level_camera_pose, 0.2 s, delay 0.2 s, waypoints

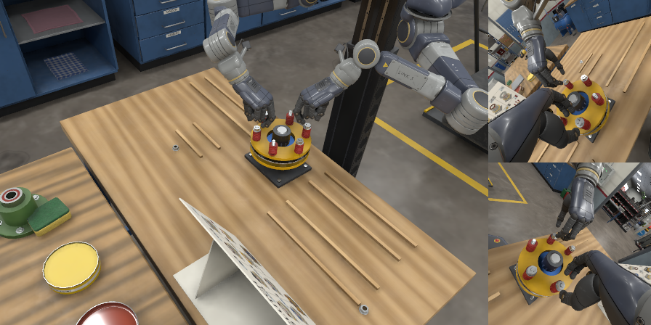R 66 713 914, 0 100 1, 89 0 -45, 30, tips 15 24 125, 24 69 126, 6 69 125, -10 41 66, -21 39 60. L 218 713 930, 0 100 0, 98 0 18, 30, tips 15 -24 124, 24 -69 125, 6 -69 125, -10 -40 66, -22 -39 60. Base. Camera 896, 3 70 72, 100 -4 0
R516678478500600501589500455030t500500500i500500500m500500500r500500500l500500500 L555678483500600500598500518030t500500500i500500500m500500500r500500500l500500500 B500500500

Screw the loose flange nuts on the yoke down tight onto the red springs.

R516678478501600501598500479029i500499500r500500499 L555678482500600500593500537030t500500499l500499499
